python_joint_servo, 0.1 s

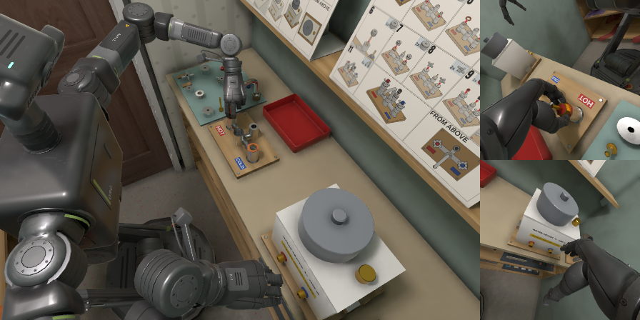R joints 89 82 -59 138 -102 86 -125, 362 -293 237, 0 0 -100, 100 0 0, 96, tips 15 -12 123, 21 106 124, 4 106 125, -13 107 122, -28 104 102. L joints 101 69 -106 93 129 -72 -82, 423 316 99, 0 -1 -100, 12 99 0, 25, tips 16 -26 124, 24 -65 125, 6 -66 125, -10 -42 56, -22 -41 51. Torso joints 256. Base. Camera 347 -406 834, 8 56 -82, 99 -17 -2
right.servo_j([1.546, 1.430, -1.034, 2.415, -1.780, 1.510, -2.176])
right.gripper.move(0.096)
right.move_thumb(0.015, -0.012, 0.123)
right.move_index(0.021, 0.106, 0.124)
right.move_middle(0.004, 0.106, 0.125)
right.move_ring(-0.013, 0.107, 0.122)
right.move_little(-0.028, 0.104, 0.102)
left.servo_j([1.757, 1.197, -1.844, 1.621, 2.259, -1.254, -1.439])
left.gripper.move(0.025)
left.move_thumb(0.016, -0.026, 0.124)
left.move_index(0.024, -0.065, 0.125)
left.move_middle(0.006, -0.066, 0.125)
left.move_ring(-0.010, -0.042, 0.056)
left.move_little(-0.022, -0.041, 0.051)
torso.move(0.256)
base.move(0.000, 0.000, 0.000)

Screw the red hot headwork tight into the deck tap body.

left.servo_j([1.757, 1.195, -1.843, 1.618, 2.260, -1.256, -1.436])
left.gripper.move(0.031)
left.move_thumb(0.015, -0.022, 0.124)
left.move_index(0.024, -0.069, 0.125)
left.move_middle(0.006, -0.070, 0.125)
left.move_ring(-0.010, -0.041, 0.056)
left.move_little(-0.022, -0.040, 0.051)
